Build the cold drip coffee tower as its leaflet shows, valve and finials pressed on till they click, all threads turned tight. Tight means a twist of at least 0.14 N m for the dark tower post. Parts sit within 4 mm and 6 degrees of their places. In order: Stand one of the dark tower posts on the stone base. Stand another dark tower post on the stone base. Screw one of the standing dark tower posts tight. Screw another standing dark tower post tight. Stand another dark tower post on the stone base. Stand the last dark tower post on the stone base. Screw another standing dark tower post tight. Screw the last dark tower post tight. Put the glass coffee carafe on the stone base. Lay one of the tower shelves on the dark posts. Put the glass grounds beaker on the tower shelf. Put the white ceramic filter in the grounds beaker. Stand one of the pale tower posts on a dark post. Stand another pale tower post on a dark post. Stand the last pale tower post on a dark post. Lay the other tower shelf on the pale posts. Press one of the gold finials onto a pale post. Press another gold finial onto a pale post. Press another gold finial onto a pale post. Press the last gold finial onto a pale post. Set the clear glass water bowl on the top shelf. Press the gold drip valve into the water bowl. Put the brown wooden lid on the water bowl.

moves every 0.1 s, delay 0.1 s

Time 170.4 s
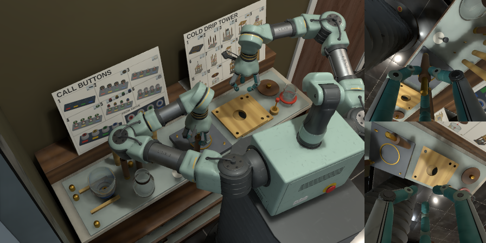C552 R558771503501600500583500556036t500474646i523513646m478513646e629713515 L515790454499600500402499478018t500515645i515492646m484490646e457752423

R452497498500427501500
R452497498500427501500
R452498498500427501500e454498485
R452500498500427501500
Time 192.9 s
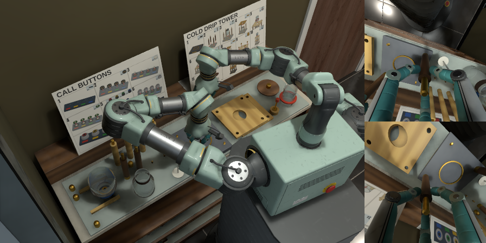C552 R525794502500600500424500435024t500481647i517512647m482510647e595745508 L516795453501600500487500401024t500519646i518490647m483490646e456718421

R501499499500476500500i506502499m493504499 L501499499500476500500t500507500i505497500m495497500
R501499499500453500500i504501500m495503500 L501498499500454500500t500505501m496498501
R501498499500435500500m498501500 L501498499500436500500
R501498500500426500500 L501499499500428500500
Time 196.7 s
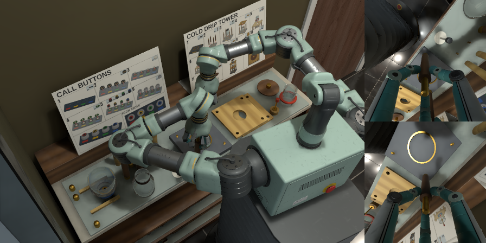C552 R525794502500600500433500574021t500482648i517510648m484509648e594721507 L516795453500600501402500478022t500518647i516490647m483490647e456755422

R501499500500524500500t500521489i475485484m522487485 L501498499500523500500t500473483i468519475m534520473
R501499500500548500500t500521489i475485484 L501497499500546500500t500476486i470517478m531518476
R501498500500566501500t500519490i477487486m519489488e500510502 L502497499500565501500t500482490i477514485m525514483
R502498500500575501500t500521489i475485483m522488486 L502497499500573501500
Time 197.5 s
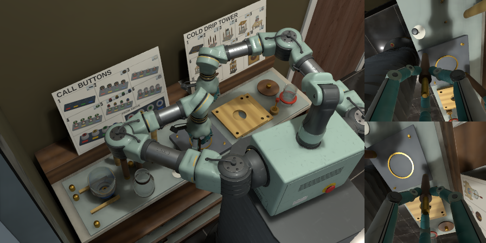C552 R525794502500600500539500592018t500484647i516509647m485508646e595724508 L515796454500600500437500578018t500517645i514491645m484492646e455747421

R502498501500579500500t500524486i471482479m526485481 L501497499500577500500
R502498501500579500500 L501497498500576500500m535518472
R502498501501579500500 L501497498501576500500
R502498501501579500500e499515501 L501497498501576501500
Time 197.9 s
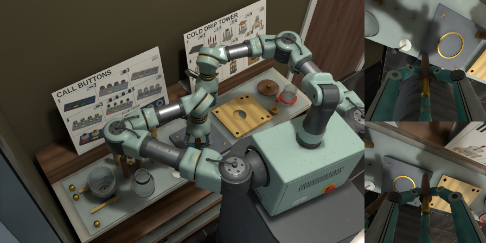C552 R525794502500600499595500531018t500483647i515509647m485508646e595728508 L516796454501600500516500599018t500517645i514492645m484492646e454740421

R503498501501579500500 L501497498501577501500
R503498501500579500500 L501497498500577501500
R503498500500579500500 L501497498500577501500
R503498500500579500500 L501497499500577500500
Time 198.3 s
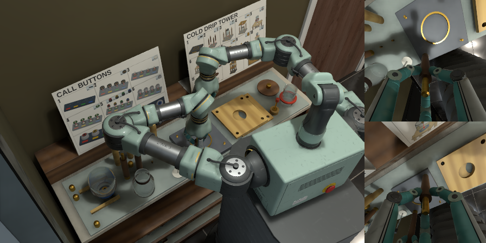C552 R525795502500600500585500448018t500484647i515509647m485508646e595733509 L516796454500600500584500554018t500517645i515492645m485492646e454734421

R503498500500579500500e498517500 L501497499500577500500
R503499500500579499500 L501497499500577500500
R503499500500579499500 L501497499500576501500
R503498499500579500500 L501497499501576501500
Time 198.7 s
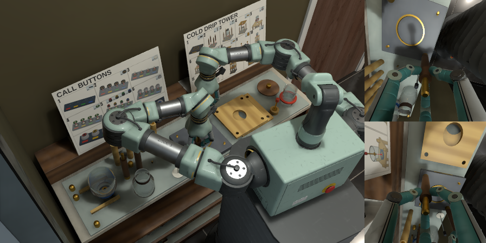C552 R525795502500600500516500401018t500484647i515510647m485508646e596737509 L516796453501600500596499472018t500517645i515492645m485492646e454728421

R503498499500579500500e499521498 L501497499501577501500
R503499499500575500500t500525486i471481478m527485480 L501498499500577500500
R503498499500555500500 L501497499500577500500
L501497499500573500500
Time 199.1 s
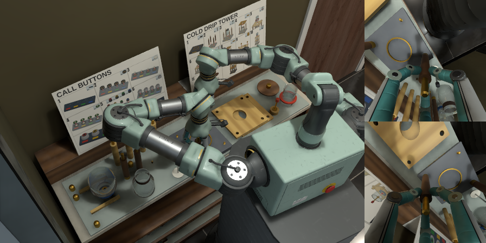C552 R525795502500600500437500422018t500484647i515510647m485508646e595743509 L516796453500600500543500410018t500517645i515492645m485492646e455723421

L501497499500553501500
R502498499 L501497499500531501500
hold
hold
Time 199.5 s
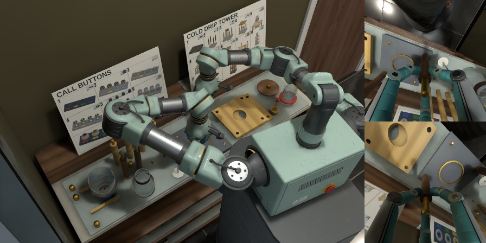C552 R525795502500600500424500435018t500484647i515510647m485509646e595745508 L516796453500600500489500401018t500516645i515492645m485492646e456719421

R502498499500500500500
hold
Rt500513494i484489491m515492492 Lt500486493i482510490m519510489
Rt500501500i499500500m501500500 L501497499500499500500t500501500i499500500m501500500
R502498499500499500500t500499500i501501500m499501500 Lt500501500i501499500m499499500
Rt500497500i502501500m498501500 Lt500502500i502499500m498499500
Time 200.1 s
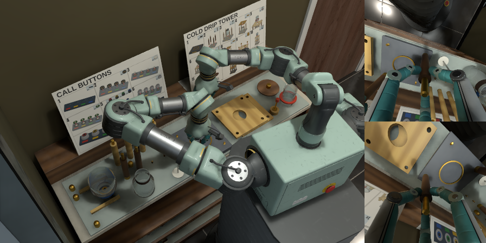C552 R525795502500600500424500435020t500483647i516510647m485509647e595745508 L516796453500600500487500401020t500517646i516491646m484491646e456719421

Rt500497499i503501499m498501499 Lt500503499i502499499m498499499
Rt500492499i506503499m494503499 Lt500506500i504498500m495497500
R502499499500487500500m493504500 L501499500500487500500t500506501i505497500m495497500
R501499499500465500500i504501500m495503500 L501499500500465500500
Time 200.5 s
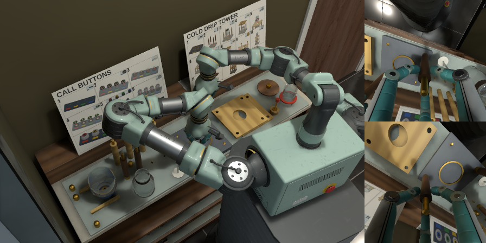C552 R525794502500600500424500435028t500479647i519512647m481511646e595745508 L516795453500600500487500401027t500521645i519489646m481489646e456719421

R501499499500443500500m498501500 L501499500500444500500t500502501e498510500
R501499500500430500500 L502499499500431500500
R502498500500424500500 L502499499500426500500t500501500
R502498500500423500500e500485501 L502499499500424500500
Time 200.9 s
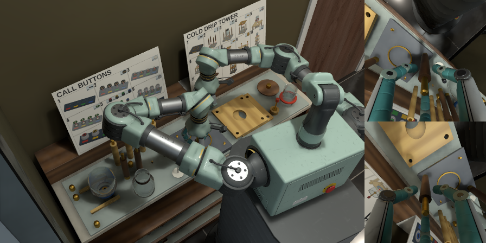C552 R525795502500600500464500407037t500474646i523513647m477514646e595741509 L515795453500600500535500406036t500525646i523487646m478487646e455721421

R502498499500422500500 L501499499500423500500
R501499499500422500500 L501499499500423500500
R501498499500422500500 L501499500500423500500
R501498499499422500500 L502499499500424500500
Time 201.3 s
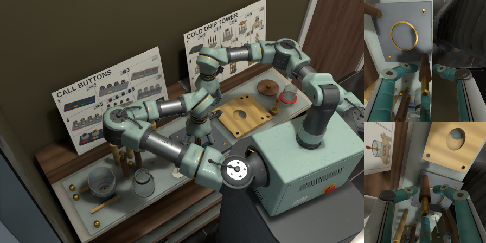C552 R525795502500600500547500411037t500474646i523513647m477513646e595736509 L515796453500600500593500463037t500526646i523487646m478487646e455727421

R502498499499422500500 L502499500500424500500
R502498500499422500500 L502498499500423500500
R502499500500422501500e498490499 L501498500500423500500
R501499499500422501500 L501499499500423500500
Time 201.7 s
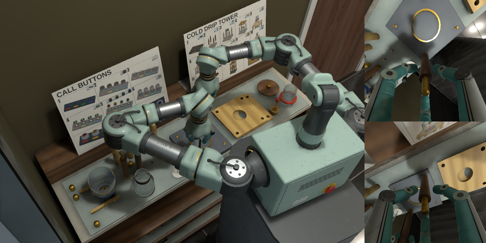C552 R525795502501600500597499477037t500474646i523513647m477513646e595731509 L516796453500600500589499545037t500526646i523487646m478487646e454733421

R501499499500422501500 L501499500500423500500
R501499499500422500500 L502499499500423500500
R502498499500422500500 L502499500500424500500
R502498500500422500500e498493498 L502499499500424500500
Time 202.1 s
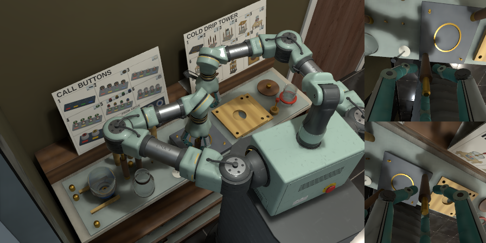C552 R525795502500600500581500559037t500474646i523513647m477513646e595727508 L515796453500600500525499597037t500526646i523487646m478487646e454739420

R502498500500422500500 L501499499500424500500
R502499500500422500500 L501499499500423500500
R501499499500421500500 L501499500500423500500
R501499499500421500500 L502499500500423500500
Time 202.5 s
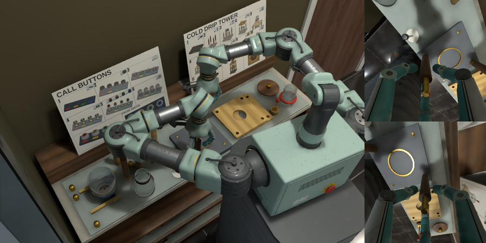C552 R525795502500600500508500600037t500474646i523513647m477513646e595724508 L515796453500600501445500584037t500526646i523487646m478487646e454745421

R501498499500434500500 L502498500499423500500
R501498500500458500500 L502498499500424500500
L501499499500436500500
R501499499500493500500 L501499499500459500500
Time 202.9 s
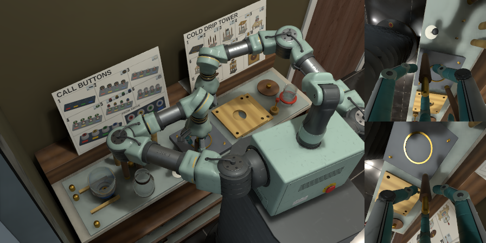C552 R525795502500600500438500579037t500474646i523513647m477513646e594721507 L516795453500600500401500514037t500526646i523487646m478487646e456752422

L501499499500480500500
hold
hold
hold
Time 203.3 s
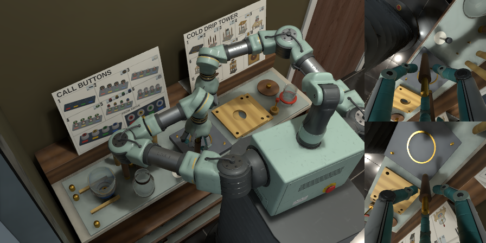C552 R525795502500600500434500575037t500474646i523513647m477513646e594721507 L515796453500600500402500478037t500526646i523487646m478487646e456755422

Rt500503501i496498500m503498501 L502499500500500500500t500496500i497501500m503502500
Rt500511501i489494500m509495501 Lt500489500i491505500m510506500
Rt500512500i489494500m510494500 Lt500489500i491505500
Rt500502499i498499499m503498499 Lt500495500i491506500m506503500
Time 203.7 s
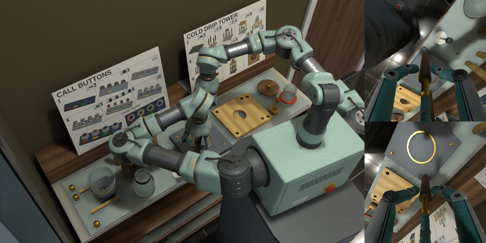C552 R525795502500600500434500575025t500480647i518510647m481511647e594721507 L516796453500600500402500478025t500519647i519489646m482490647e456755422

Rt500509495i488493493m511494494 Li500501500m501501499
R502499500500504500500t500518490i478487485m521488486 L501499499500503500500t500488494i487508492m515509491
R502498500500524500500t500521489i475485483m524486484 L501499499500523500500t500479489i477513484m526515483
R502498500500547500500i475485482 L501499499500546500500t500478488i476514483m526515482
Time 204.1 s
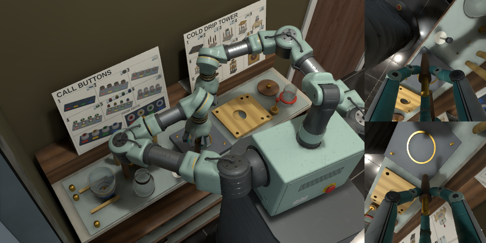C552 R525795502501600500435500576019t500483646i516509646m485509645e594721507 L516796453500600500402500480020t500517646i515491646m484491646e456755422

R502498500500566501500e501512503 L501498499500565500500i476514483m527515482
R502498500500574501500 L502498499500573501500
R502498500500577500500t500521488i473485481m524486483 L502498499500576501500t500477486i473516480m530517478
R502498500500578500500t500524486i470483478m527484480 L502498499500576500500t500474484i470518477m533519475
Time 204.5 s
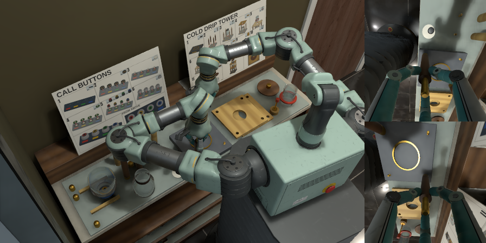C552 R525795502500600499497501600018t500483646i516508646m485508645e595723507 L515796454500600500411500545018t500516646i515491646m484491646e455750421

R502498500501579500500t500527484i467481474m530483477 L501498499500577500500t500471481i468519473m535520471
R502498500501579500500t500528482i466481472m531482475 L501498498500577500500
R502497500501578500500 L501498498500577500500t500472482
R502498500500578500500e501514502 L502498498500576501500m536520471
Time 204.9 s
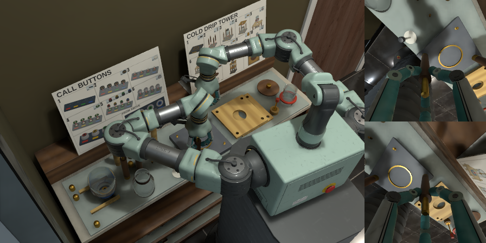C552 R525795502500600500574500567018t500483646i515508646m485508645e595726508 L515796454500600501474500597018t500516646i514491645m484492646e454743421

R502497500500578500500 L501498498500576501500
R502497500500579500500 L501498498500576501500
R502498500501579500500 L501498498500577500500
R503498500501579500500 L501498498500577500500
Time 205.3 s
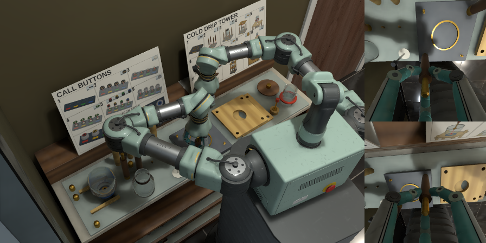C552 R525795502500600499599500488018t500483646i515509646m485508645e595730509 L516796454500600500555500584018t500516646i514491645m484492646e454736421

R503498500500578500500e500517501 L501498498500577501500
R503497500500578500500 L500498498500577501500
R503498500500578500500 L500498498500577501500
R503498500500579499500 L500498499500576500500
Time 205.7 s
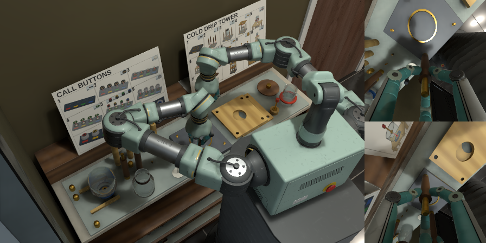C552 R525795502500600500556500417018t500483646i515509646m485508645e596735509 L516796454500600500599500514018t500517646i515492645m485492646e454730421

R503498500500579499500t500527483i467479472m532483475 L500498499501576500500
R503498499500579500500e496520498 L500498499501576500500m534519472
R503498499500578500500 L501498499501577501500
R503498499500574500500 L501498499500577501500
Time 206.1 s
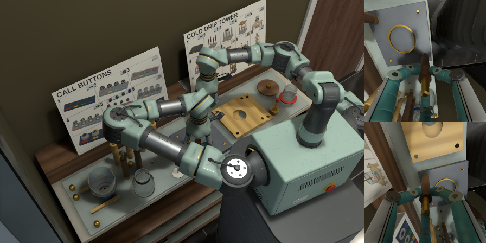C552 R525795502500600500473500404018t500484645i515508646m486509645e595740509 L516796453501600500577500436018t500516646i515492645m485492646e455725421

R503498499500555500500 L501498499500577501500
R502497499500532500500i465483472m529478475 L500498499500573501500
Ri463485472m526474476 L500498499501553500500
Ri461487471m524473476 L500497499501531500500i471523474m537515472
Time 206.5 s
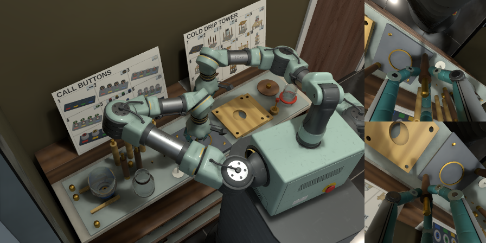C552 R525795502500600500425500434018t500485645i518503645m490514645e595745508 L516796453500600500505500400018t500516646i512488645m483495646e456720421

Ri461488472m524472476 L500497500i472526474m538513472
Rt501526484i462489472m524471476
Rt501526484i461490472m523470476 Lt499473482i473529473m538510472
hold
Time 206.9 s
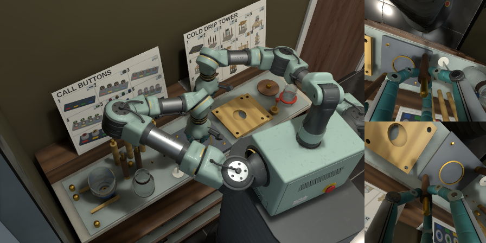C552 R525795502500600500424500435018t500484645i517503645m489514645e595745508 L516796453501600500487500401018t500515645i512486645m483497645e456719421

Rt501526484i461491472m523469475 Lt499472482i474530473m539509472
hold
R502496499t501526484i460492472m523468475 Lt499473482i475531473m539508472
Rt501526483m522467474
Rt501526484i460493472 Lt499473482i475533472m540507472
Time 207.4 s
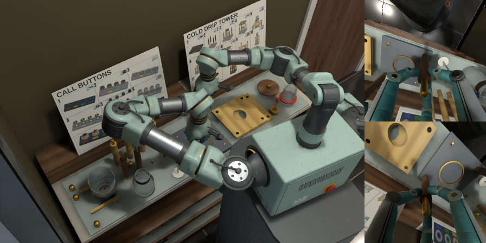C552 R525795502500600500424500435018t500484645i517504645m489514645e595745508 L515796453501600500487500401018t500515645i512486645m484496645e456719421

Rt501526483m523466473
Rt502526484i461493472
Rt502526484 Lt499472482i475533472m540506472
Rt502526484i461494472m523466473 Lt499472482i475534472
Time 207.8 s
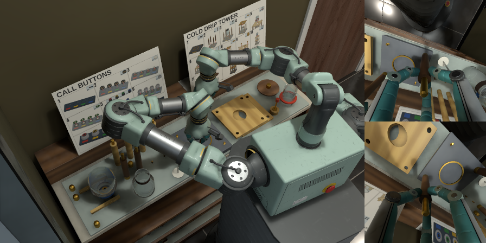C552 R525795502500600500424500435017t500484645i516505645m487513646e595745508 L515796453501600500488500401017t500516645i513487645m484496645e456719421

R501496499500502500500t502526483m523465472 L502497499500502501500t499472482m540505472
R501496499500504500500t502526483 L502497499500504501500t499472482
R501496500500506500500t502526483i461494472 L502498499500506500500t499472482i474534471
R501496500500507500500t502526483 L502498499500507500500t499472483m539506473
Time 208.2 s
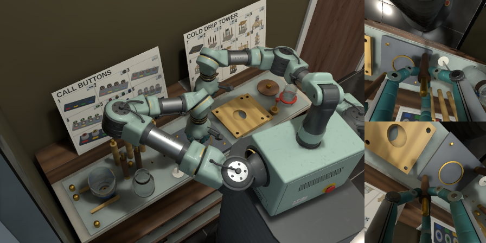C552 R525795502500600500423500436017t500484645i515505645m485511646e595745508 L515796453500600500486500401017t500516645i514488646m485494646e456718421

R501496500500507500500t502527483i461494472 L502498499500507500500t499472483
R501496500500507500500t502526483i462494472 L502498499500507500500t498472482i474534470m539505473
R501496501500508500500t502526483m525466471 L502498499500507500500t498472482i474535470
R501496501500508500500t502527483i462495472 L502498499500507500500t498472482m539505473
